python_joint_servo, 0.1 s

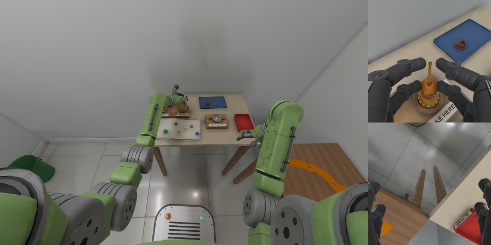R joints 20 -36 92 61 106 164 47, 409 -314 934, -1 0 -100, 78 63 0, 126, tips 18 -74 147, 18 74 147, -18 74 147, -18 -74 147. L joints -5 19 32 46 49 -60 65, 764 34 897, 66 -48 -57, -59 -81 0, 12, tips 18 15 146, 18 -13 145, -18 -18 146, -18 17 147. Torso joints 689. Base. Camera 107 2 1527, 59 2 -80, 4 -100 0
right.servo_j([0.345, -0.626, 1.611, 1.070, 1.856, 2.854, 0.827])
right.gripper.move(0.126)
right.move_thumb(0.018, -0.074, 0.147)
right.move_index(0.018, 0.074, 0.147)
right.move_middle(-0.018, 0.074, 0.147)
right.move_ring(-0.018, -0.074, 0.147)
left.servo_j([-0.082, 0.337, 0.564, 0.796, 0.857, -1.049, 1.134])
left.gripper.move(0.012)
left.move_thumb(0.018, 0.015, 0.146)
left.move_index(0.018, -0.013, 0.145)
left.move_middle(-0.018, -0.018, 0.146)
left.move_ring(-0.018, 0.017, 0.147)
torso.move(0.689)
base.move(0.000, 0.000, 0.000)

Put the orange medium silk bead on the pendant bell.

left.gripper.move(0.014)
left.move_thumb(0.018, 0.018, 0.146)
left.move_index(0.018, -0.016, 0.145)
left.move_middle(-0.018, -0.016, 0.145)
left.move_ring(-0.018, 0.015, 0.145)
